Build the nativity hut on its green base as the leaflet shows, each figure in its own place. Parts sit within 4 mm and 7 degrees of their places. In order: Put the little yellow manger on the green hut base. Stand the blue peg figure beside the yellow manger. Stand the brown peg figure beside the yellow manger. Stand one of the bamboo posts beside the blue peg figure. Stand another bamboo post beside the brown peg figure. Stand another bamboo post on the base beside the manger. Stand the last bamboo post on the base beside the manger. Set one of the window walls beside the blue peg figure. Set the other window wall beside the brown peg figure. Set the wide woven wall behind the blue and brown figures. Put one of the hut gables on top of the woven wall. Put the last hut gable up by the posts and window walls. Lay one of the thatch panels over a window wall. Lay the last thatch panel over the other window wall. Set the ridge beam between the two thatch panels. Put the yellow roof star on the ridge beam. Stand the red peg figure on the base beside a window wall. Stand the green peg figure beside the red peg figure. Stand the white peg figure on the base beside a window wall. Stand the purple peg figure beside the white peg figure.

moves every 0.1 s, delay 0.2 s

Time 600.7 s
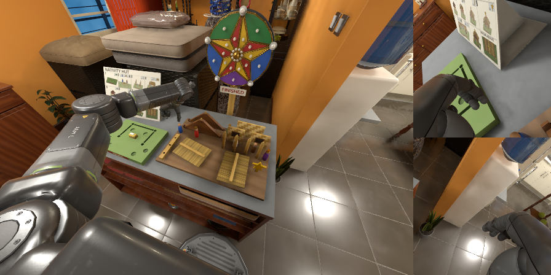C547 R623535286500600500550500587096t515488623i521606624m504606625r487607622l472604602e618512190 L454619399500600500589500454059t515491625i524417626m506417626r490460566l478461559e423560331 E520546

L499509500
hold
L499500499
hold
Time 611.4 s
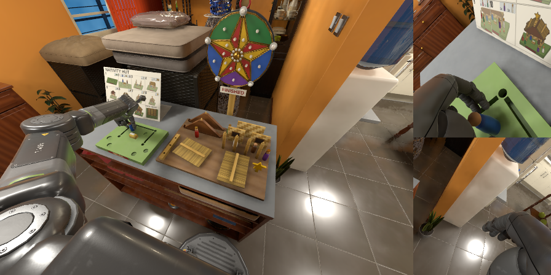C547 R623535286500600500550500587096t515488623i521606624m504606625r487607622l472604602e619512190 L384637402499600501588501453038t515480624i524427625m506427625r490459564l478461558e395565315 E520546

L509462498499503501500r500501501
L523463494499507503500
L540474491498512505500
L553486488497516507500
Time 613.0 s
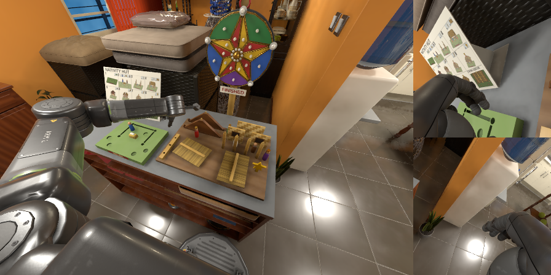C547 R623535286500600500550500587096t515488623i521606624m504606625r487607622l472604602e619512190 L452614386468594510532521408038t515480624i524427625m506427625r490460566l479461559e407557324 E520546

L554493486503515507500e533499514
L554493486504516506500e536499513
L554493486504516506500e535500511
L554493485504516506500e538498510
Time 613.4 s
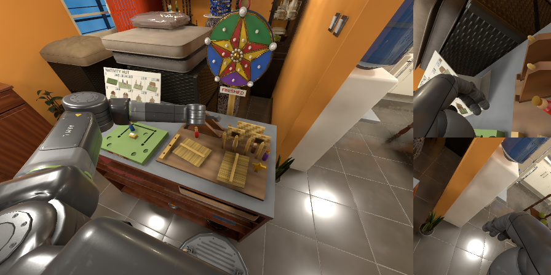C547 R623536286500600500550500587096t515488623i521606624m504606625r487607622l472604602e619512190 L475611381462590523508528404038t515480624i524427625m506427625r490460566l479461559e421557330 E520546

L554493485505515505500e538498508
L553492485506515505500e539498506
L553493485506515505500e539499504
L553493485506515504500e540497503
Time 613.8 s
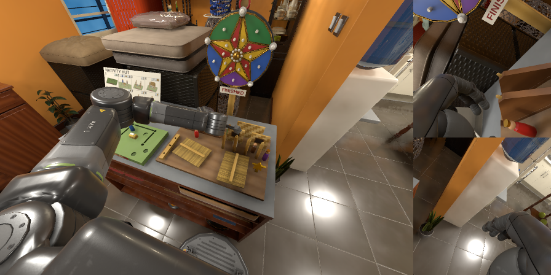C547 R623536286500600500550500587096t515488623i521606624m504606625r487607622l472604602e619512190 L497609375462585537485534407038t515480624i524427625m506427625r490460566l479461559e437556334 E520546

L553492486506515503500e538495501
L553493486506515503500e539498498
L552492486507515503500e538499496
L552493485507515502500e536498495
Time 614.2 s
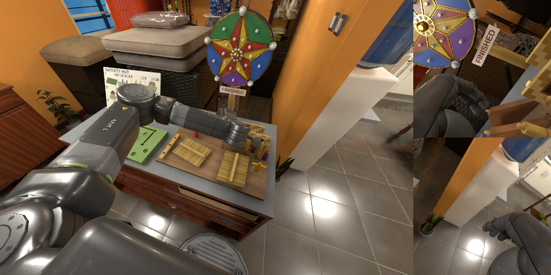C547 R623535286500600500550500587096t515488623i521606624m504606625r487607622l472604602e618512190 L520605370466578552463540416038t515480624i524427625m506427625r490460566l479461559e453554334 E520546

L551494485507515502500e534498494
L552492486507515501500e534498492
L551494486507515501500e534499490
L542504488506512500500e529505490
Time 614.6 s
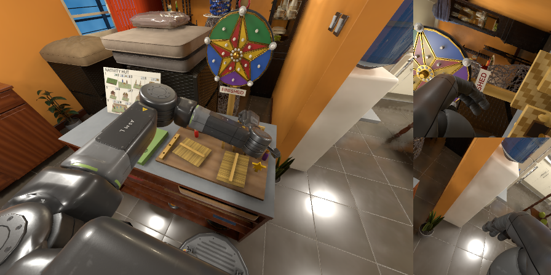C547 R623535286500600500550500587096t515488623i521606624m504606625r487607622l472604602e618512190 L542602365475571565445546430038t515480624i524427625m506427625r490460566l479461559e467554332 E520546

L525521492504507500500e520514492
L510529497502504499500
L502526500
L499516500
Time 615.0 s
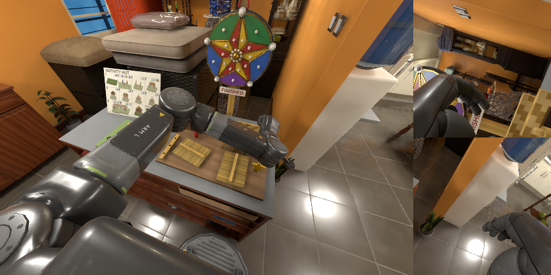C547 R623536286500600500550500587096t515488623i521606624m504606625r487607622l472604602e618512190 L557607361484566573436550442038t515480624i524427625m506427625r490460566l479461559e476559329 E520546

hold
hold
L498499500
hold
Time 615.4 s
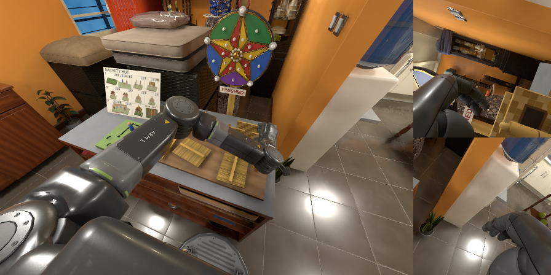C547 R623535286500600500550500587096t515488623i521606624m504606625r487607622l472604602e618512190 L558613361486566574435550443038t515480624i524427625m506427625r490460566l479461559e477562328 E520546

L498500500t500497500i500502500m500503500
L499505499i500501500m500501500
L499510498t500493499i500503500m500503499r500500499l500500499
L499516498t500501500i500501500m500501500r500500501l500501500
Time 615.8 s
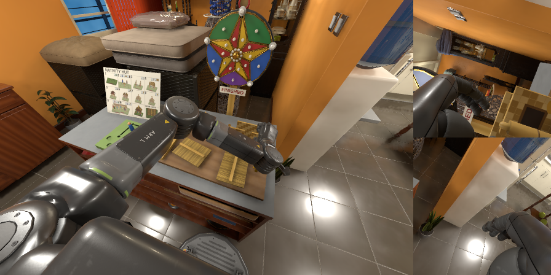C547 R623536286500600500550500587096t515488623i521606624m504606625r487607622l472604602e618512190 L558613361486566574435550443035t515478624i524428625m506428625r490460566l479461559e477562328 E520546

L498518499500499500500t500496499i500503499m500503499r499500500l500500499e505509496
L498519499t500500501i500502500m500501500r500500501l500500501
L499519500t500497500l500499500
L499519500t500492499i500504500m500503500r500500498l500500498
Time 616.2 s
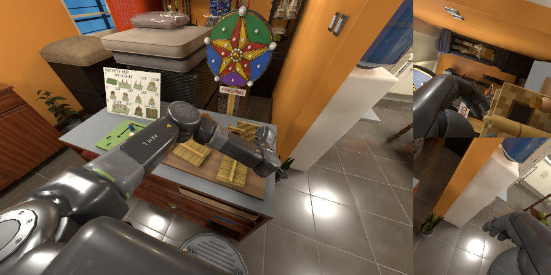C547 R623536286500600500550500587096t515488623i521606624m504606625r487607622l472604602e618512190 L557620360485566573436550442029t515475624i524431625m506431625r490460566l479461559e478566326 E520546

L499519500t500501500i500500501m500500501r499500500l501500500
L499516499i500499500r500500501l500500501e499518495
L499513499r500500501e497517496
L498507500e497510498
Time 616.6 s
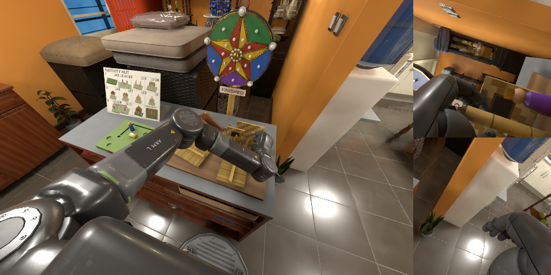C547 R623536286500600500550500587096t515488623i521606624m504606625r487607622l472604602e618512190 L557628361485566573436550442025t515472624i524432626m506432625r490460565l479461559e479573325 E520546

hold
L499499500
hold
hold
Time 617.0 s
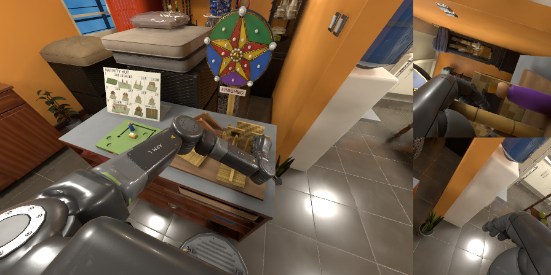C547 R623536286500600500550500587096t515488623i521606624m504606625r487607622l472604602e618512190 L557631360485566574436550442029t515475624i524431625m506431626r490460566l478461560e478575324 E520546

hold
hold
L498499500
hold
L498499500
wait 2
Lt500495500i500504500m500506500
hold
Lt500495500i500504500m500506499
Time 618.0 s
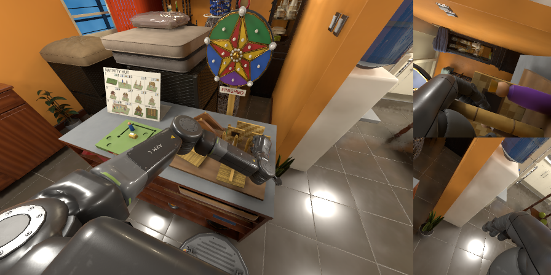C547 R623536286500600500550500587096t515488623i521606624m504606625r487607622l472604602e618512190 L557631360485566573436550442029t515475624i524432625m506431626r490460566l478461560e478575324 E520546

Lt500496500i500504500m500506499
Lt500496500i500504500m500505500
Lt500496500i500504500m500504500
Lt500501500i500505500m500499500
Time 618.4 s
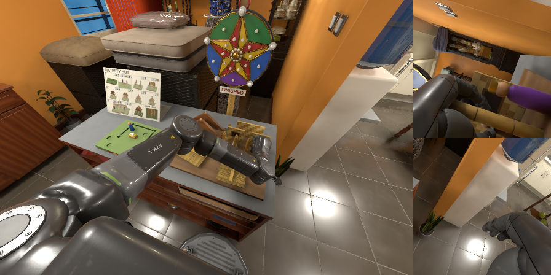C547 R623536286500600500550500587096t515488623i521606624m504606625r487607622l472604602e618512190 L557631360485566573436550442016t515469624i524437625m506439625r490460566l478461560e478575324 E520546

Lt500498499i500501499m500502499
Lt501492497i499503498m500504498r500500498l501500498
Lt501489497i499503498m500506498r500500497
L499495500i499504499r500500497l501500497
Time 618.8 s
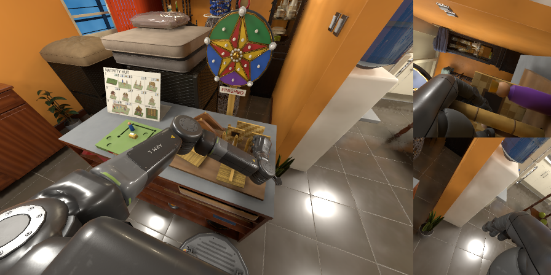C547 R623536286500600500550500587096t515488623i521606624m504606625r487607622l472604602e618512190 L557631360485566574436550442013t515468624i524440625m506441625r490460566l478461560e478575324 E520546

L499488500t501492498r500500497
L499481500r500500497l501500498
L498476500r500500497l501500498
L499473500r500500497l500500498
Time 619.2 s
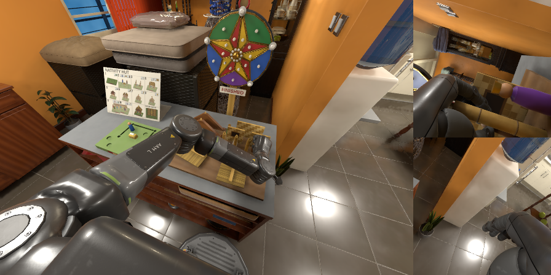C547 R623536286500600500550500587096t515488623i521606624m504606625r487607622l472604602e618512190 L557628360485566573436550442010t515466624i523439625m506442625r490460562l479461556e477573325 E520546

L499472499e498483505
L498469500r500499497l500500498e496478506
L496459501e494475507
L490452502500499500500e489473508
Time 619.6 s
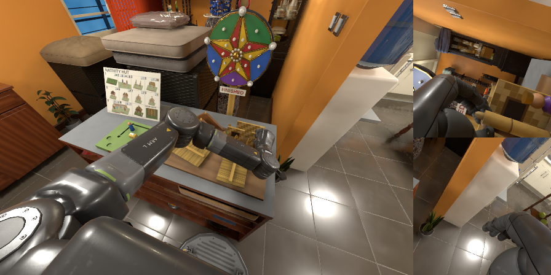C547 R623536286500600500550500587096t515488623i521606624m504606625r487607622l472604602e618512190 L557618360485566573436550442010t515466624i523440625m506442625r490460559l479460554e476566328 E520546

L482449503500498500500r500499499l500499499e483471509
L471454506500496500500e475473510
L459463508500494500500e468478510
L450477510500493500500t500491498r499499499l500499499e462485509
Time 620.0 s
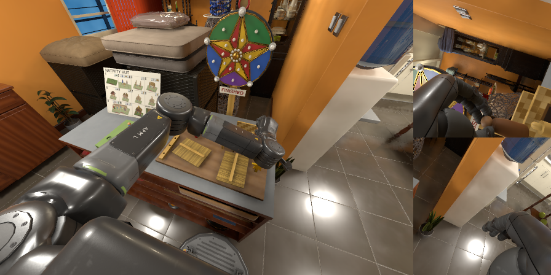C547 R623536286500600500550500587096t515488623i521606624m504606625r487607622l472604602e618512190 L552599362484566573437550441010t515466624i523440625m506442625r490459557l478460552e468555331 E520546

L445490511500493500500t500490497i499505499m499505498e459492507
L444501512500492500500t500488496i499506498m499506497r500499499l500499499e459497505
L444508512500492500500t501488496r500499499e461503502
L446511512500492500500t501487496i499507498m500507497e461505500
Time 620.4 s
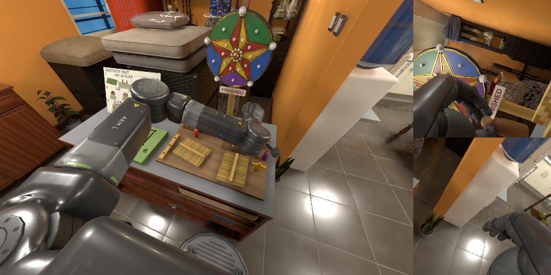C547 R623536286500600500550500587096t515488623i521606624m504606625r487607622l472604602e618512190 L532591366478566571443550435010t515466624i523440625m506442625r490458556l478459551e451551334 E520546

L445512512500492501500t501492498i500505499m500505499e461505498
L444514512500493501500e459504496
L445512511500493500500e458502494
L445512512500492500500t500491497m500504498e459502492
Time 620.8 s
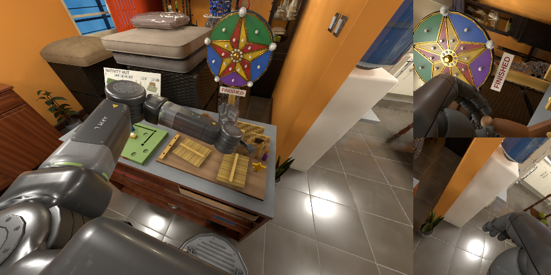C547 R623536286500600500550500587096t515488623i521606624m504606625r487607622l472604602e618512190 L509596370470566568450550429009t515466624i524440625m506443625r490457556l478458551e434553334 E520546

L444512512500492500500e459503489
L445512512500493500500e461502487
L444512512500492500500
L445513511500492500500
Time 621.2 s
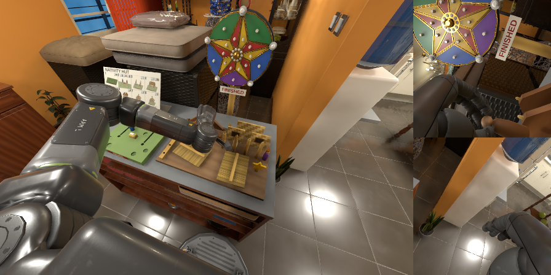C547 R623535286500600500550500587096t515488623i521606624m504606625r487607622l472604602e618512190 L487601375463566565457550425009t515466624i524440625m506443625r490457556l478458551e417554329 E520546

L445513511500492500500
L446512512500493500500e465501480
L445512513500493500500e467499479
L444512512500493500500e471498479
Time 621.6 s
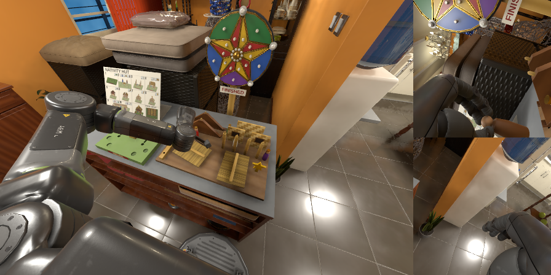C547 R623535286500600500550500587096t515488623i521606624m504606625r487607622l472604602e619512190 L464606380456566561466550420009t515466624i524440625m506443625r490457556l478458551e402555322 E520546

L444513512500492500500
L445512512500492500500
L446512512500493500500
L446512512500493500500
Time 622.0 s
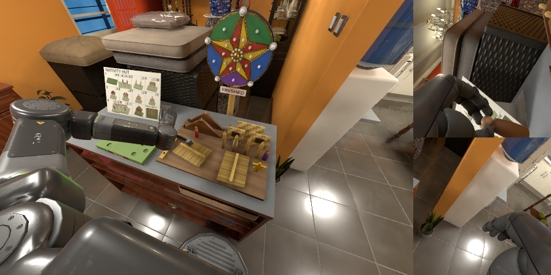C547 R623536286500600500550500587096t515488623i521606624m504606625r487607622l472604602e619512190 L441612385450566556475550417009t515466624i524440625m506443625r490457556l478458551e391556313 E520546

L446512512500493500500e484500483
L447514512500493500500e488498487
L451516511500494500500
L464519508500495500500i498506498
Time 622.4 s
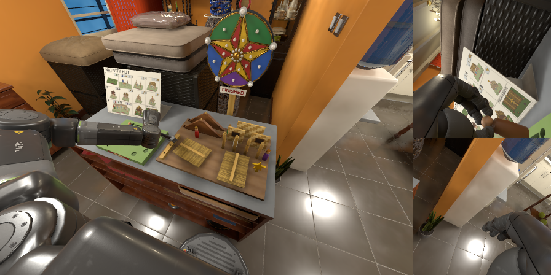C547 R623535286500600500550500587096t515488623i521606624m504606625r487607622l472604602e619512190 L419617389445567550483550415009t515465624i524440625m506443625r490457556l478458551e384556306 E520546

L480520504
L495516501
L501507500i499505498
hold
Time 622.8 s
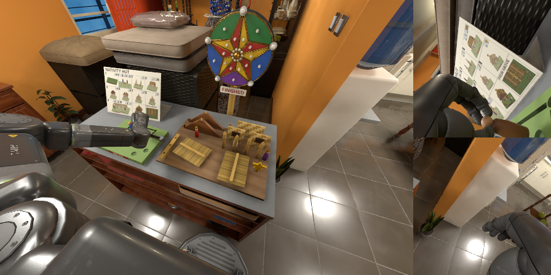C547 R623535286500600500550500587096t515488623i521606624m504606625r487607622l472604602e619512190 L406625392442567547488550414009t514466624i524440625m506443625r490457556l478458551e384558305 E520546

hold
hold
hold
hold
L502499501
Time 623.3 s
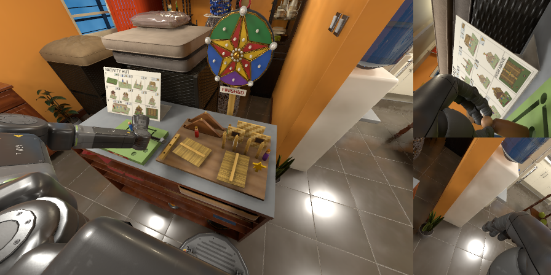C547 R623535286500600500550500587096t515488623i521606624m504606625r487607622l472604602e619512190 L406626392442567547488550414009t514466624i524440625m506443625r490457556l478458551e384558306 E520546

hold
hold
L500500500
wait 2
L500500500499500499500
L500501501496500496500
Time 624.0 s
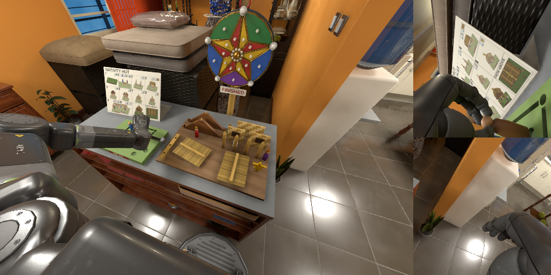C547 R623535286500600500550500587096t515488623i521606624m504606625r487607622l472604602e619512190 L407626392442567547488550414009t514466624i524440625m506443625r490457556l478458551e385558306 E520546

L500501502495500495500
L500501501
L499501500
L498502501
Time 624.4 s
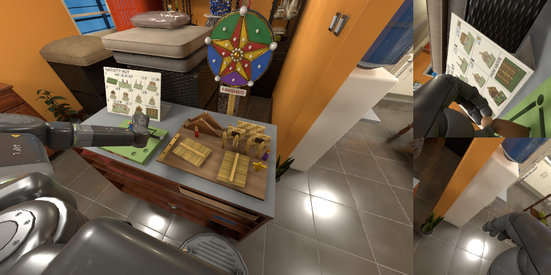C547 R623535286500600500550500587096t515488623i521606624m504606625r487607622l472604602e619512190 L407627392445572544490546412009t514466624i524440625m506443625r490457556l478458551e384557305 E520546

L498502501
L499502501
hold
L501502500
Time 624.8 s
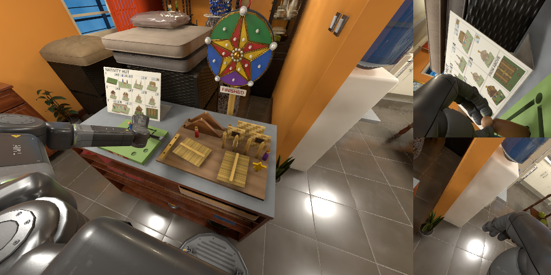C547 R623535286500600500550500587096t515488623i521606624m504606625r487607622l472604602e619512190 L406628393445572544490546412009t514466624i524440625m506443625r490457556l478458551e384557305 E520546

hold
L501503500
L500503500
hold
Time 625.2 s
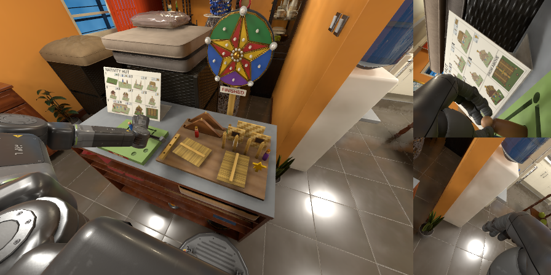C547 R623535286500600500550500587096t515488623i521606624m504606625r487607622l472604602e619512190 L406629393445572544490546412009t514466624i524440625m506443625r490457556l478458551e384558306 E520546

L500501500
hold
hold
Lt500493498m500503498
Lt500498500i500502500m500501500
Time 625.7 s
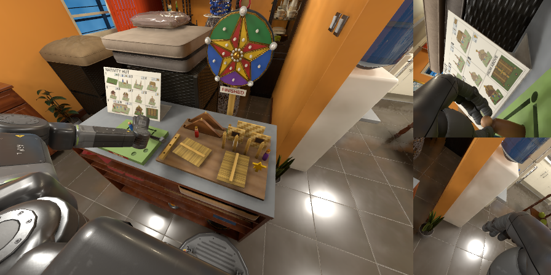C547 R623535286500600500550500587096t515488623i521606624m504606625r487607622l472604602e619512190 L406630393445571544490546412009t514465624i524440625m506443625r490457556l478458551e384558306 E520546

Lt500501500i500499500m500499500
Lt500501500i500499500m500499500
L500501500t500502500i500498500m500498500
Lt500503500i500498500m500498500
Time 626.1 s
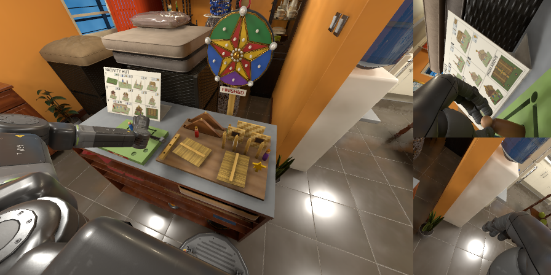C547 R623535286500600500550500587096t515488623i521606624m504606625r487607622l472604602e619512190 L406630393445571544490546412012t514467624i524438625m506441625r490457556l478458551e384558306 E520546

Lt501506500i500494500m500492500r500501502l500501501
Lt501511500i500492500m500490500
Lt501507500i500494500r500500505l501502505
Lr500501504l501501503
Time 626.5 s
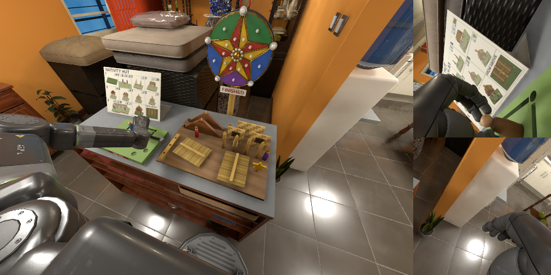C547 R623535286500600500550500587096t515488623i521606624m504606625r487607622l472604602e619512190 L406630393445572544490546412025t514473624i524432625m506434625r490458557l478459552e385558306 E520546

L501497500r500501507l501501506
L502491500500500499500
L506484499499500499500r500501503l500501504
L521480496497500497500r500500502
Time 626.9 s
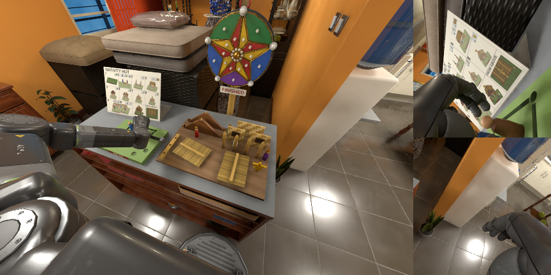C547 R623535286500600500550500587096t515488623i521606624m504606625r487607622l472604602e619512190 L406629393446572544490546412032t515477624i524430625m506430625r490459564l479461558e384558306 E520546

L538479492495501495500r500500501e505492506
L549482490494502494500e510491512
L554486490494502493500
L555490489493501492500
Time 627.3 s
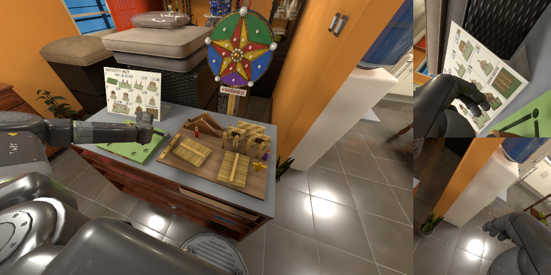C547 R623535286500600500550500587096t515488623i521606624m504606625r487607622l472604602e619512190 L420622390451577540492542409032t515477624i524430625m506430625r490459566l478461560e386555307 E520546

L556489489493501492500
L554489489493501492500e523493521
R500499500 L554489489493501492500
L554489490493501492500
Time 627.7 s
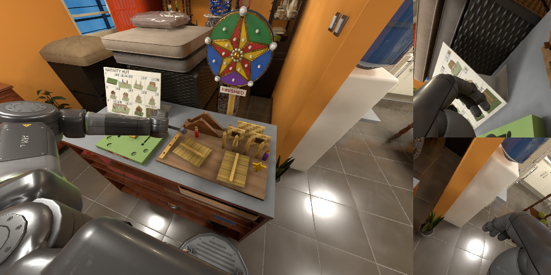C547 R623535286500600500550500587096t515488623i521606624m504606625r487607622l472604602e619512190 L443618385461586533495533406032t515477624i524430625m506430625r490459566l478461560e393553315 E520546

L555490489493501492500
L554490489493500492500e532495520
L554489489493500491500e531494518
L554488490494500491500e533494517
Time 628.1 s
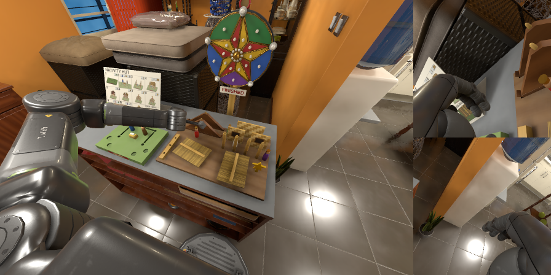C547 R623535286500600500550500587096t515488623i521606624m504606625r487607622l472604602e619512190 L465614380471593524497524403032t515477624i524430625m506430625r490459566l478461560e405552323 E520546

L553490489494500491500
L554489489494500491500
L554489489493499491500
L553489489493499491500e539497511
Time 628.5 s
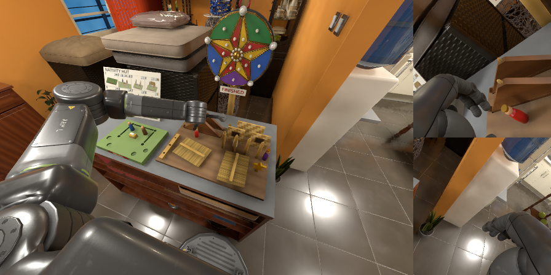C547 R623535286500600500550500587096t515488623i521606624m504606625r487607622l472604602e618512190 L488610375483597516500516401032t515477624i524430625m506430625r490459566l478461560e419550330 E520546

L553490489494499491500e539498509
L551494490495499491500e536501506
L546499491495499492500e533504504
L528508494497500494500
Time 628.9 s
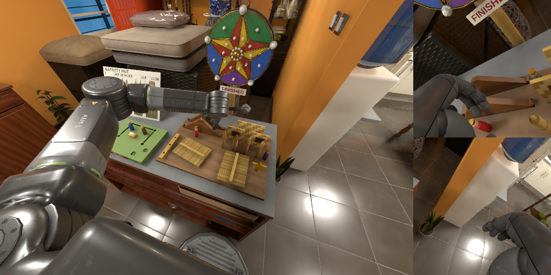C547 R623535286500600500550500587096t515488623i521606624m504606625r487607622l472604602e618512190 L511606370495600507503507400032t515477624i524430625m506430625r490459566l478461560e435550334 E520546

L511515497
L500510500500500499500
L498504500
hold
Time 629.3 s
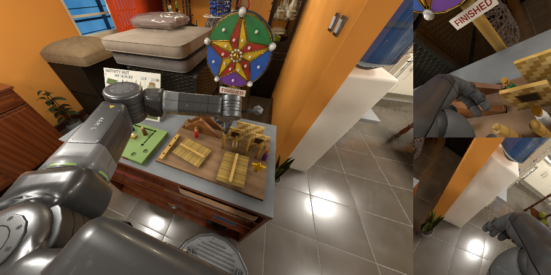C547 R623536286500600500550500587096t515488623i521606624m504606625r487607622l472604602e618512190 L519611369500600504503504400032t515477624i524430625m506430625r490459566l478461560e440554334 E520546

L499499499
hold
hold
hold
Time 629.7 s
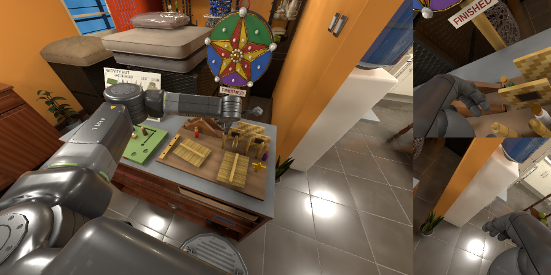C547 R623536286500600500550500587096t515488623i521606624m504606625r487607622l472604602e618512190 L519611369500600504503504400032t515477624i524430625m506430625r490459566l478461560e440554334 E520546

L497499500
hold
hold
L498499499
hold
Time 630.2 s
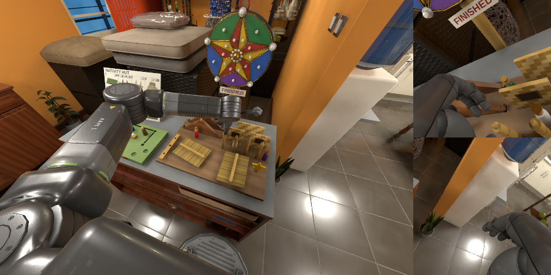C547 R623536286500600500550500587096t515488623i521606624m504606625r487607622l472604602e618512190 L518611369500600504503504400032t515477624i524430625m506430625r490459566l478461560e440554334 E520546

hold
L500505500
L500511500
L500519500
